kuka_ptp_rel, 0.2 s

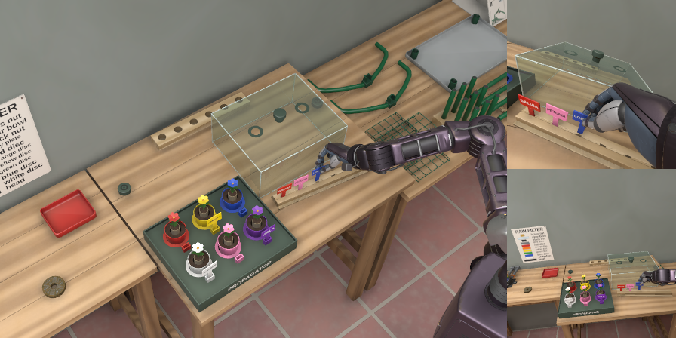R joints 100 59 -107 109 -134 56 -75, 583 -219 84, 30 32 -90, 86 -50 11, 0, tips 12 34 105, 20 45 105, 6 46 105, -8 34 55, -18 33 50. Torso joints 514. Base. Camera 143 793 1511, 33 -50 -80, -81 -58 3

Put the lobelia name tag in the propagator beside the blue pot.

PTP_REL {A1 3.45, A2 -1.01, A3 1.18, A4 -0.38, A5 4.56, A6 2.51, A7 -2.43}
SET_thumb({thumb_x -0.1, thumb_y 1.9, thumb_z -1.1})
SET_index({index_x -0.5, index_y -1.1, index_z 0.5})
SET_middle({middle_x -0.8, middle_y -1.7, middle_z 0.1})
SET_ring({ring_x 0.0, ring_y 0.0, ring_z -1.3})
SET_little({little_x 1.0, little_y 0.0, little_z 0.0})
